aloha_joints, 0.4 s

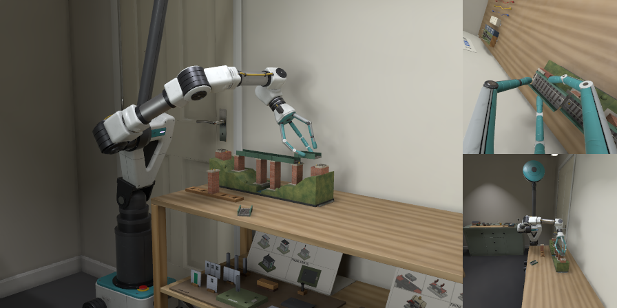R joints 139 -11 -102 67 -96 81 84, 684 235 989, 68 -6 -73, -73 6 -68, 44, tips 0 -27 200, 25 14 200, -26 14 200. Torso joints 162. Camera 1770 -1704 1390, -59 79 -18, 80 60 0
[2.422, -0.200, -1.774, 1.177, -1.667, 1.412, 1.468, 0.25, 0.000, -0.027, 0.200, 0.025, 0.014, 0.200, -0.026, 0.014, 0.200, 0.162]

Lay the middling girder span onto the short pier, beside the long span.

[2.403, -0.198, -1.772, 1.160, -1.656, 1.407, 1.443, 0.16, 0.000, -0.027, 0.200, 0.007, 0.011, 0.196, -0.007, 0.011, 0.195, 0.162]
